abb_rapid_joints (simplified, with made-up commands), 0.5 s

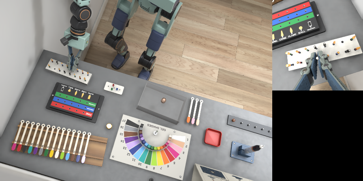R joints 36 46 23 119 3 -7 -38, 565 -82 46, 49 10 -87, 21 -98 1, 5. Torso joints 396. Base. Camera 942 356 1161, -37 -10 -92, -53 84 11
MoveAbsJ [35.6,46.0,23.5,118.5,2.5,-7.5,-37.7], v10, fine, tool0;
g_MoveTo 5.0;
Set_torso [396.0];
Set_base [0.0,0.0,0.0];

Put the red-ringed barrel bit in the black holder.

MoveAbsJ [36.0,43.6,24.0,119.2,2.8,-5.8,-37.2], v40, fine, tool0;
g_MoveTo 0.0;
Set_base [-0.1,0.0,0.0];
